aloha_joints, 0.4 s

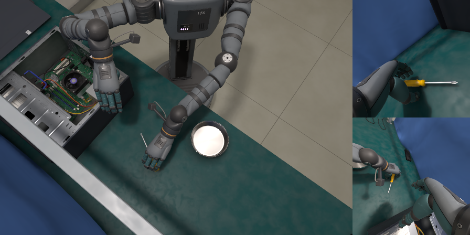R joints 96 76 -54 113 -94 98 -146, 403 -305 238, 0 0 -100, 100 0 0, 96, tips 15 -12 123, 21 106 124, 4 106 125, -13 107 122, -28 104 102. L joints 83 -17 -95 37 -108 33 -160, 580 -217 25, 18 -16 -97, -71 66 -24, 54, tips 15 -13 124, 21 -81 126, 4 -81 125, -12 -82 122, -27 -84 109. Torso joints 564. Camera 807 -176 1034, -35 7 -93, 13 99 2
[1.452, -0.289, -1.656, 0.641, -1.880, 0.582, -2.785, 0.56, 0.015, -0.013, 0.124, 0.021, -0.081, 0.126, 0.004, -0.081, 0.125, -0.012, -0.082, 0.122, -0.027, -0.084, 0.109, 1.681, 1.327, -0.947, 1.971, -1.647, 1.711, -2.543, 1.00, 0.015, -0.012, 0.123, 0.021, 0.106, 0.124, 0.004, 0.106, 0.125, -0.013, 0.107, 0.122, -0.028, 0.104, 0.102, 0.564]

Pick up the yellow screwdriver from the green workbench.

[1.441, -0.301, -1.654, 0.614, -1.871, 0.573, -2.808, 0.56, 0.015, -0.013, 0.124, 0.021, -0.081, 0.126, 0.004, -0.082, 0.125, -0.012, -0.081, 0.122, -0.027, -0.084, 0.109, 1.680, 1.326, -0.947, 1.970, -1.648, 1.710, -2.544, 1.00, 0.015, -0.012, 0.123, 0.021, 0.106, 0.124, 0.004, 0.106, 0.125, -0.013, 0.107, 0.122, -0.028, 0.104, 0.102, 0.564]
